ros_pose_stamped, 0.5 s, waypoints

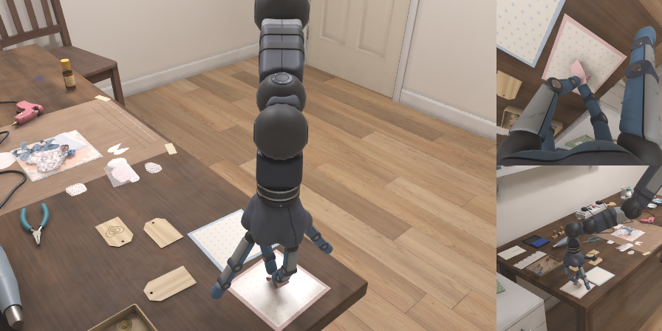R 295 313 50, 0 -1 -100, 22 98 -1, 0, tips 0 -8 148, 100 0 141, 0 8 147, -100 0 141. Base. Camera 660 682 595, -54 -63 -56, -76 65 0
pose: {position: {x: 0.2948, y: 0.3129, z: 0.0497}, orientation: {x: -0.110, y: -0.994, z: 0.003, w: 0.001}}
gripper: {position: 0.0000}
thumb: {thumb_x: 0.0000, thumb_y: -0.0079, thumb_z: 0.1476}
index: {index_x: 0.0999, index_y: 0.0000, index_z: 0.1408}
middle: {middle_x: 0.0001, middle_y: 0.0077, middle_z: 0.1474}
ring: {ring_x: -0.0999, ring_y: 0.0000, ring_z: 0.1408}
base: {forward: 0.0000, left: 0.0000, turn_left: 0.000}

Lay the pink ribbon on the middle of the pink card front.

pose: {position: {x: 0.2941, y: 0.3142, z: 0.0208}, orientation: {x: -0.110, y: -0.994, z: 0.001, w: 0.002}}
thumb: {thumb_x: 0.0000, thumb_y: 0.0074, thumb_z: 0.1387}
index: {index_x: 0.1012, index_y: 0.0000, index_z: 0.1402}
middle: {middle_x: 0.0002, middle_y: -0.0133, middle_z: 0.1345}
ring: {ring_x: -0.1012, ring_y: 0.0000, ring_z: 0.1402}
base: {forward: 0.0000, left: 0.0001, turn_left: 0.000}
